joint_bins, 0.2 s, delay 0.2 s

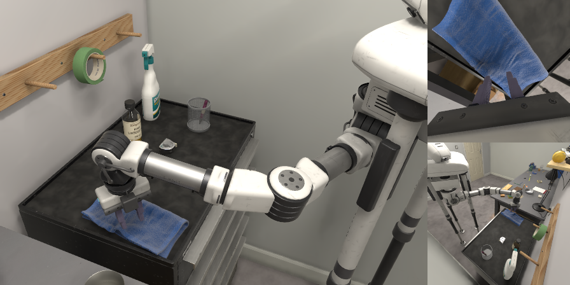R joints -102 89 79 63 90 103 44, 457 587 60, 2 -12 -99, -10 -99 12, 34. Torso joints 619. Camera -157 828 754, 64 -50 -58, -59 -81 5

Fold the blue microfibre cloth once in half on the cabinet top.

120 128 128 140 128 128 152 78 128
